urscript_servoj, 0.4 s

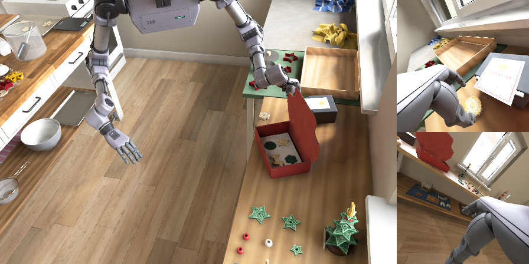R joints -21 23 111 57 -48 -48, 373 -262 44, 19 18 -96, 72 64 26, 96, tips 15 -12 123, 26 105 124, 5 106 125, -16 106 122, -40 102 103. L joints -21 29 106 -2 -108 146, 239 526 73, 15 14 -98, 74 -68 2, 41, tips 15 -8 124, 24 -85 126, 5 -44 74, -11 -40 66, -27 -38 59. Torso joints 520. Base. Camera 1420 -11 1138, -71 4 -70, 16 98 -10
servoj([-0.3591, 0.3987, 1.9399, 1.0016, -0.8401, -0.8350]) # right
rq_move(0) # right
set_thumb([0.015, -0.012, 0.123]) # right
set_index([0.026, 0.105, 0.124]) # right
set_middle([0.005, 0.106, 0.125]) # right
set_ring([-0.016, 0.106, 0.122]) # right
set_little([-0.040, 0.102, 0.103]) # right
servoj([-0.3610, 0.5148, 1.8583, -0.0339, -1.8804, 2.5569]) # left
rq_move(146) # left
set_thumb([0.015, -0.008, 0.124]) # left
set_index([0.024, -0.085, 0.126]) # left
set_middle([0.005, -0.044, 0.074]) # left
set_ring([-0.011, -0.040, 0.066]) # left
set_little([-0.027, -0.038, 0.059]) # left
set_torso([0.520])
set_base([0.000, 0.000, 0.0000])

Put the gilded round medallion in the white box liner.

servoj([-0.3593, 0.3978, 1.9402, 1.0009, -0.8404, -0.8351]) # right
servoj([-0.3295, 0.4449, 1.7247, -0.1053, -1.7729, 2.5328]) # left
set_middle([0.005, -0.044, 0.073]) # left
set_ring([-0.011, -0.040, 0.065]) # left
set_base([0.000, 0.000, -0.0001])
